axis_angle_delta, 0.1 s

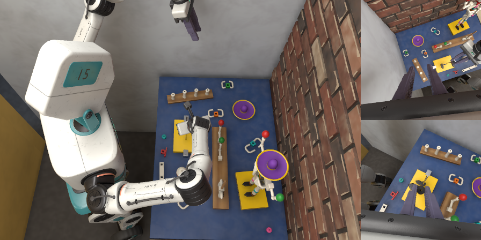R 442 5 203, 3 46 -89, 100 -7 0, 20. L 545 198 541, 29 -19 -94, -55 -84 0, 34. Base. Camera 177 -539 1474, 17 41 -90, 93 -37 1

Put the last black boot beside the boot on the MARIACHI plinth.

right position: 0.0 0.0 -0.6; gripper: 0.0
left position: 0.0 0.0 0.0
base: 0.0 0.0 0.0
